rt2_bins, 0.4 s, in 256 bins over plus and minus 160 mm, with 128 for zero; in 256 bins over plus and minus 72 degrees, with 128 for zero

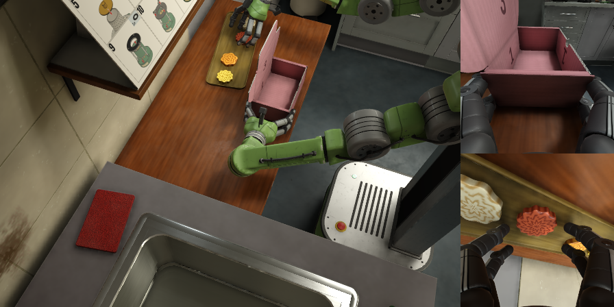R 714 -156 853, 39 31 -87, -62 78 0, 78, tips 19 -47 147, 18 47 146, -18 46 146, -18 -47 147. L 507 122 848, 1 -95 -31, -100 -1 0, 114, tips 18 66 147, 18 -65 147, -18 -65 148, -18 64 148. Base. Camera 342 874 1831, 19 -49 -85, -93 -37 0

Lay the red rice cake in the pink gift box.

0 128 128 123 128 128 128 108 128 129 128 128 128 128 128 127 128 128 128 128 128 128 128 128 128 128 54 128 128 128 128 128 128 128 128 128 128 128 128 128 128 128
